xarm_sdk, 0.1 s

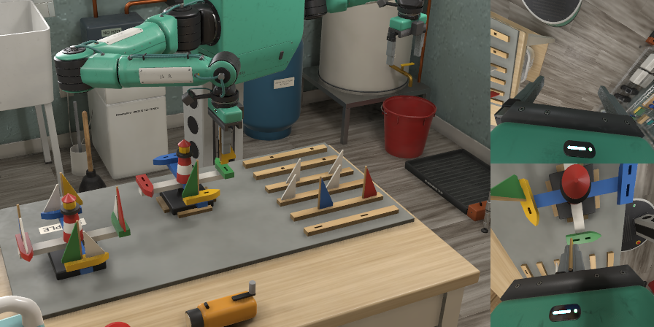R 465 -390 997, 1 0 -100, -97 25 -1, 3. L 470 261 1095, 0 1 -100, 0 100 1, 110. Base. Camera 1748 -1349 1833, -68 55 -48, 62 78 1
right.set_servo_cartesian([464.9, -390.3, 997.0, -179.5, -0.1, -104.4])
right.set_gripper_position(26)
left.set_servo_cartesian([470.3, 261.2, 1094.7, 179.7, -0.2, -180.0])
left.set_gripper_position(850)
base.move(0.0, 0.0, 0.0)

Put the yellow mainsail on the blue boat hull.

right.set_servo_cartesian([414.4, -407.7, 997.1, -179.9, -0.1, -104.4])
right.set_gripper_position(3)
left.set_servo_cartesian([470.4, 261.3, 1094.5, 179.6, -0.2, -180.0])
